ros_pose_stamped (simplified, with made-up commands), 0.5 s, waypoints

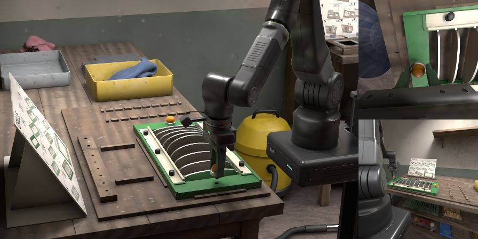R 470 222 934, 0 0 -100, 1 -100 0, 34. Base. Camera 968 1551 1625, -26 -89 -36, -96 28 0
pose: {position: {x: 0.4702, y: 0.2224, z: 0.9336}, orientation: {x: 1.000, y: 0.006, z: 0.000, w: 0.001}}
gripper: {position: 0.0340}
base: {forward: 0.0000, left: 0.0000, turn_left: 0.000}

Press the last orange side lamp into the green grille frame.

pose: {position: {x: 0.4702, y: 0.2219, z: 0.9083}, orientation: {x: 1.000, y: 0.006, z: 0.000, w: 0.000}}
gripper: {position: 0.0001}
base: {forward: 0.0002, left: -0.0001, turn_left: 0.000}
